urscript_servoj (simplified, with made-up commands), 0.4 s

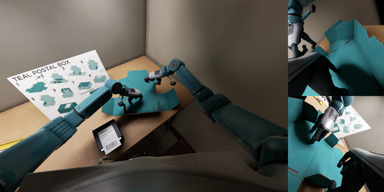R joints 51 16 -33 60 68 -65 -66, 595 -115 906, 20 7 -98, 25 96 12, 26, tips 16 19 106, 16 76 107, 7 43 74. L joints 44 16 -53 80 54 -61 -26, 486 12 857, 1 0 -100, -38 92 0, 33, tips 16 -14 125, 15 -81 125, 6 -44 74. Torso joints 369. Base. Head -6 54. Camera 117 -7 1416, 59 -6 -81, -10 -99 0
right: servoj([0.8841, 0.2765, -0.5762, 1.0478, 1.1788, -1.1348, -1.1479])
right: rq_move(187)
right: set_thumb([0.016, 0.019, 0.106])
right: set_index([0.016, 0.076, 0.107])
right: set_middle([0.007, 0.043, 0.074])
left: servoj([0.7722, 0.2711, -0.9237, 1.3908, 0.9454, -1.0603, -0.4468])
left: rq_move(166)
left: set_thumb([0.016, -0.014, 0.125])
left: set_index([0.015, -0.081, 0.125])
left: set_middle([0.006, -0.044, 0.074])
set_torso([0.369])
set_base([0.000, 0.000, 0.0000])
set_head([-0.1008, 0.9406])

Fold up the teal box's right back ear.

right: servoj([0.8911, 0.1726, -0.6117, 0.9468, 1.1322, -1.0582, -1.1496])
right: rq_move(181)
right: set_thumb([0.017, 0.017, 0.106])
left: servoj([0.7488, 0.2690, -0.9285, 1.3544, 0.9514, -1.0228, -0.4819])
left: rq_move(167)
left: set_thumb([0.017, -0.016, 0.125])
left: set_index([0.015, -0.085, 0.126])
set_torso([0.367])
set_base([0.000, 0.000, 0.0003])
